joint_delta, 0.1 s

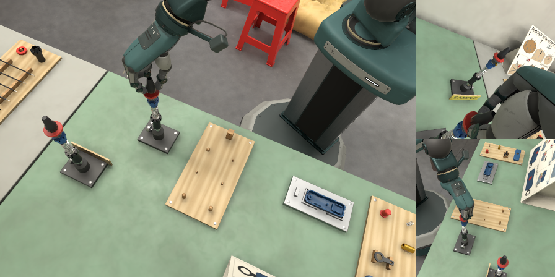R joints 18 23 96 25 0, 645 -172 223, 0 0 -100, 95 -31 0, 7, tips 16 31 125, 15 63 125, 7 44 70. Torso joints 587. Camera 831 161 718, -35 -30 -89, -75 66 7

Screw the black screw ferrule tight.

R500500500500500505t500497500i501504500m500500500
